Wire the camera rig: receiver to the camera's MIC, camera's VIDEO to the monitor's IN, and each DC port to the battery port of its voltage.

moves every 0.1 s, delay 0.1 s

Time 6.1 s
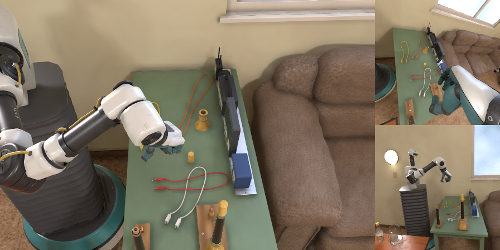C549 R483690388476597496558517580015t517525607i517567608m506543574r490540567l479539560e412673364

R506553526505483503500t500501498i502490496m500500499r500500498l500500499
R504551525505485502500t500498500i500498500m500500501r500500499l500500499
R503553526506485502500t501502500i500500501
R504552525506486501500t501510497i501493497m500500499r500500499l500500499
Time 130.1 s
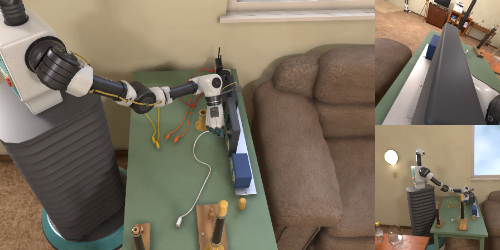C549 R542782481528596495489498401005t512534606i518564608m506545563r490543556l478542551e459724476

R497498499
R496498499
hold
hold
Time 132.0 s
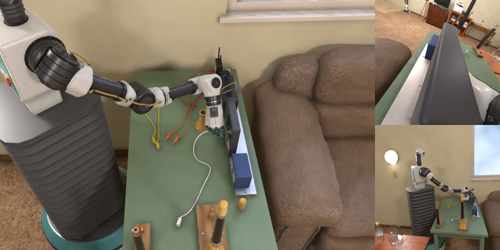C549 R542782481528596495489498401005t513534606i518564608m506545563r490543556l478542551e459724476

hold
R500496500
R500495500
hold
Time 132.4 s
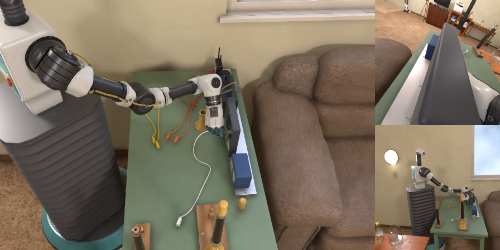C549 R542782481528596495489498401005t513534606i518564608m506545563r490543556l478542551e458725476

hold
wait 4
R499496500
hold
hold
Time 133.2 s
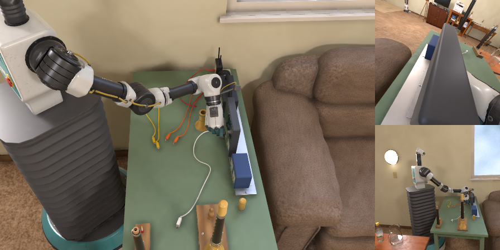C549 R541782481528596495489498401005t513534606i518564608m506545563r490543556l478542551e458725476

hold
R500497500
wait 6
R490498499500499500500t508525482i506473481
R479499496501497499500t507522486i505477485m500500499
R468502492501491499500t506518489i504480488
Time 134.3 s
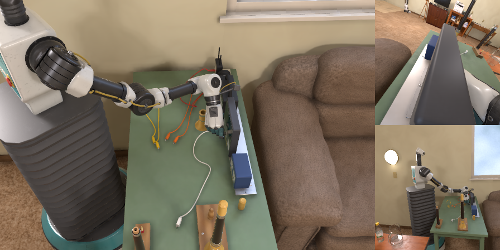C549 R539782481529596495490498400006t514534606i518564608m506545563r490543556l478542551e454729473

R464505488501487499500t504515492i503483491
R464509488501489500500t503514492i503485492
R469510490501494500500t503513493i503486493
R476510494t502512494i502487494
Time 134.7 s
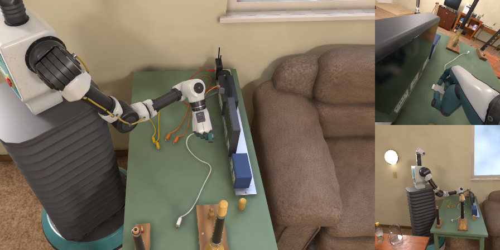C549 R524785476530595502505500400006t517533607i518563608m507545562r490543556l478542551e438741463

R484507496i502488494m500500501
R491503498i502489494
Rt501511494
hold
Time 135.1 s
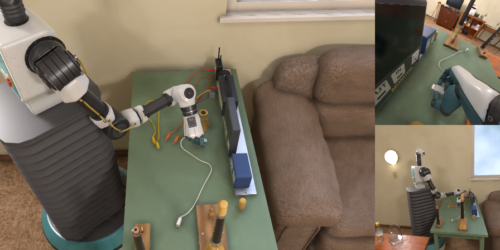C549 R520788475530596502506500400007t517532607i518563608m506545563r490543556l478542551e434743461

Rt501511495i501490495
hold
hold
hold
